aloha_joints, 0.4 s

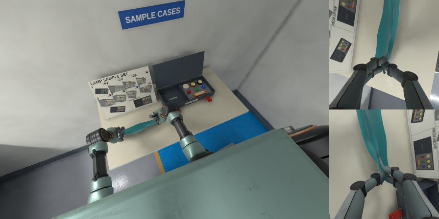R joints 7 -8 78 9 -63 -3, 535 -115 111, 36 27 -89, 93 -6 36, 0, tips 0 -6 146, 12 6 148, -12 8 146. L joints 0 -8 88 8 -66 2, 501 123 121, 37 -27 -89, -93 -15 -34, 0, tips 0 5 145, 12 -3 148, -12 -10 146. Torso joints 939. Base. Head -20 57. Camera 118 -24 887, 51 -19 -84, -34 -94 0
[-0.002, -0.147, 1.538, 0.145, -1.157, 0.043, 0.00, 0.000, 0.005, 0.145, 0.012, -0.003, 0.148, -0.012, -0.010, 0.146, 0.116, -0.144, 1.368, 0.151, -1.107, -0.046, 0.00, 0.000, -0.006, 0.146, 0.012, 0.006, 0.148, -0.012, 0.008, 0.146, 0.939, 0.000, 0.000, 0.000, -0.350, 0.998]

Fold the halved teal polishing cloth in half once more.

[0.001, -0.146, 1.532, 0.145, -1.156, 0.042, 0.00, 0.000, -0.003, 0.142, 0.012, 0.006, 0.144, -0.012, -0.008, 0.145, 0.053, -0.146, 1.420, 0.156, -1.087, -0.051, 0.00, 0.000, 0.011, 0.138, 0.012, -0.010, 0.140, -0.012, 0.000, 0.142, 0.939, 0.000, 0.000, 0.000, -0.350, 0.999]
